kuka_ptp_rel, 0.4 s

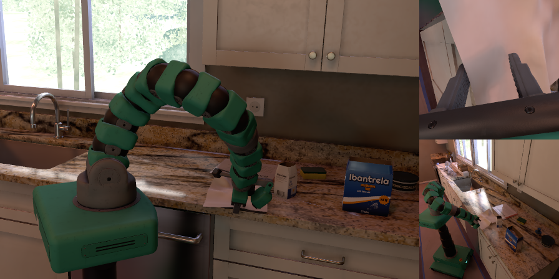R joints 9 13 35 32 -57 7 34, 477 37 23, 22 57 -79, 46 66 60, 50. Torso joints 424. Camera -260 -1191 619, 44 86 -26, 89 -45 3

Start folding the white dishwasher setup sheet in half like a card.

PTP_REL {A1 0.12, A2 -0.28, A3 -1.49, A4 0.06, A5 4.79, A6 -0.31, A7 -2.22}
